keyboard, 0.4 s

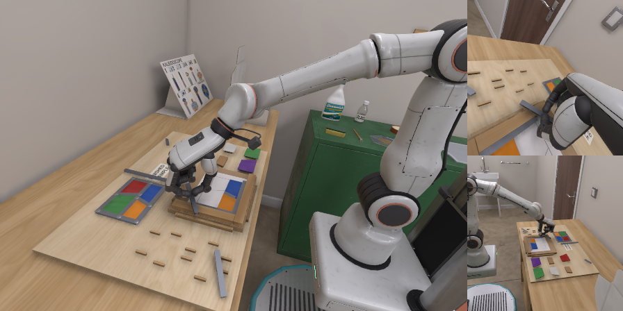R -68 427 480, 1 100 -1, -95 1 -33, 0, tips 24 55 155, 27 77 156, 9 63 92, -15 60 82, -31 58 75. Base. Camera 484, 6 51 86, 99 -12 0

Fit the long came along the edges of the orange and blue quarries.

> d44 r1 w37 e16 l1
